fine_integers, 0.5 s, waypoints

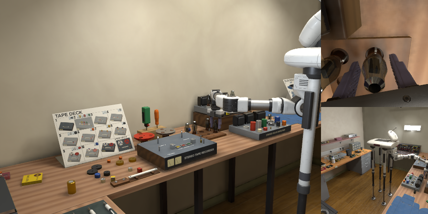R 815 51 57, 0 0 -100, -98 -20 0, 51. Base. Camera -560 1444 610, 81 -55 -21, -57 -82 -3
81522,5100,5679,24330,-19852,31,5093,0,0,0

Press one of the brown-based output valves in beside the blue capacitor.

81509,5123,5679,24329,-19854,29,0,-10,-22,1
